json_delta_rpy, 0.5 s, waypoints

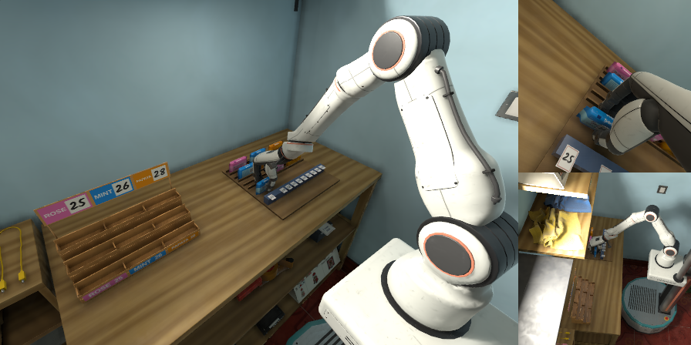R 685 -31 853, 1 0 -100, 99 16 1, 17, tips 21 40 177, 34 78 179, 10 79 178, -14 57 86, -30 57 77. Base. Camera 56 459 1493, 65 -48 -59, -57 -82 4

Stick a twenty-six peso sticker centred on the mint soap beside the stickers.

{"arm": {"position": {"x": 0.0, "y": 0.0, "z": -4.0}, "rotation": {"roll": -0.3, "pitch": -0.4, "yaw": 0.1}, "grip": 0.15, "thumb": {"thumb_x": -0.2, "thumb_y": -1.7, "thumb_z": 0.1}, "index": {"index_x": 0.3, "index_y": 1.9, "index_z": -0.3}, "middle": {"middle_x": -0.3, "middle_y": 1.8, "middle_z": -0.2}, "ring": {"ring_x": 0.5, "ring_y": -0.6, "ring_z": -0.3}, "little": {"little_x": 0.4, "little_y": -0.2, "little_z": 0.1}}, "base": {"forward": 0.1, "left": -0.3, "turn_left": 0.0}}
